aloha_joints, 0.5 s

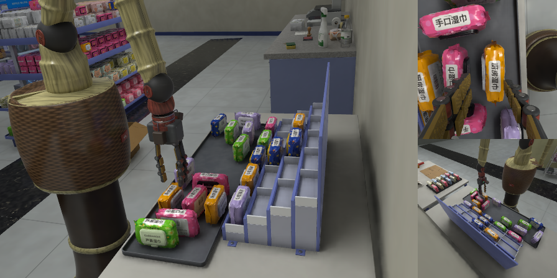R joints 30 28 37 100 1 15 71, 445 -240 129, 0 0 -100, -98 20 0, 52. Torso joints 406. Base. Camera 779 -1194 678, -20 89 -40, 98 17 -10
[0.527, 0.480, 0.642, 1.745, 0.015, 0.269, 1.234, 0.39, 0.406, 0.000, 0.000, 0.000]

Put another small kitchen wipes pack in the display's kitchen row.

[0.547, 0.475, 0.653, 1.758, 0.024, 0.250, 1.211, 0.39, 0.406, 0.000, 0.000, 0.000]
